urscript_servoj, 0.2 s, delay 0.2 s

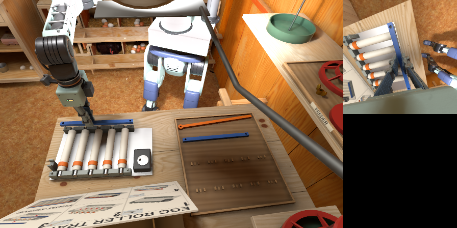R joints 64 89 91 94 -89 91 -81, 537 -165 82, 0 1 -100, -94 -35 0, 13. Torso joints 435. Base. Camera 871 215 662, -60 -15 -78, -29 96 4
servoj([1.1256, 1.5539, 1.5864, 1.6422, -1.5452, 1.5807, -1.4155])
rq_move(231)
set_torso([0.435])
set_base([0.000, 0.000, 0.0000])

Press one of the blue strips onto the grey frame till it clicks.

servoj([1.1261, 1.5582, 1.5726, 1.6464, -1.5568, 1.5660, -1.4122])
rq_move(255)
